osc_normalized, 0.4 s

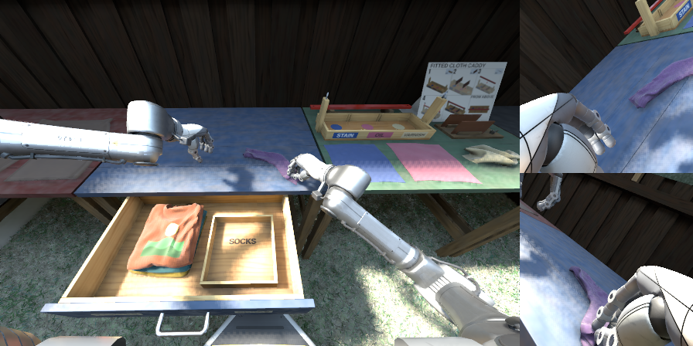R 600 -126 827, 38 28 -88, 78 42 47, 0, tips 18 48 132, 27 59 136, 7 59 135, -11 53 132. L 622 201 908, 10 -4 -99, -93 36 -10, 35, tips 14 -25 135, 25 -76 136, 6 -76 135, -12 -77 132. Base. Head 0 45. Camera 136 1 1302, 70 0 -71, 0 -100 0

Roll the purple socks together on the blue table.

[-0.016, -0.010, 0.005, -0.113, 0.193, 0.025, 0.76, -0.029, -0.240, 0.094, 0.022, 0.168, 0.056, 0.005, 0.098, 0.030, 0.000, 0.077, 0.003, 0.000, 0.000, 0.000, 0.000, 0.000, 0.000, 0.32, 0.000, 0.000, 0.000, 0.000, 0.000, 0.000, 0.000, 0.000, 0.000, 0.000, 0.000, 0.000, 0.000, 0.000, 0.000, 0.000, 0.000]
